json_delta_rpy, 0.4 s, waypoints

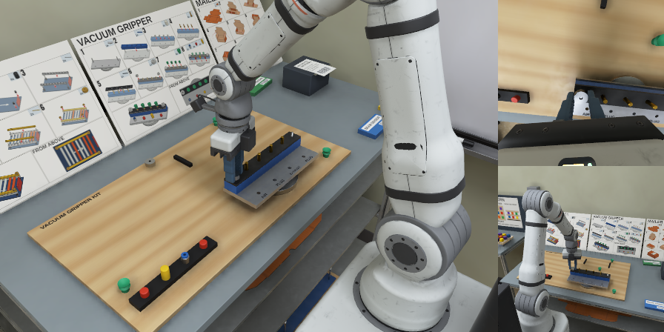R 469 -26 88, 0 0 -100, 21 -98 0, 25. Base. Camera -35 549 680, 50 -62 -60, -78 -63 1

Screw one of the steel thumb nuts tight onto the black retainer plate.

{"arm": {"position": {"x": 0.1, "y": 0.1, "z": 0.9}, "rotation": {"roll": 0.0, "pitch": 0.0, "yaw": -2.9}, "grip": 0.00}}
